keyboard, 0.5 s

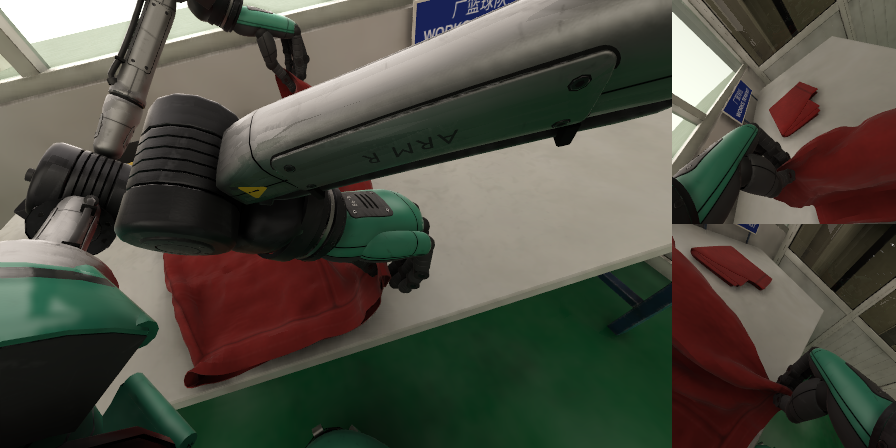R 13 257 175, 5 100 4, 90 -7 43, 0, tips 16 37 124, 22 52 126, 3 51 126, -13 47 122, -28 49 109. L -104 169 552, 12 99 4, -91 13 -40, 0, tips 16 -37 124, 21 -51 126, 3 -50 125, -12 -47 122, -28 -49 110. Base. Head 33 33. Camera 1162, -11 72 68, 99 15 0

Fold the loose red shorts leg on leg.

R> a1 r1 L> a2 r1 s1
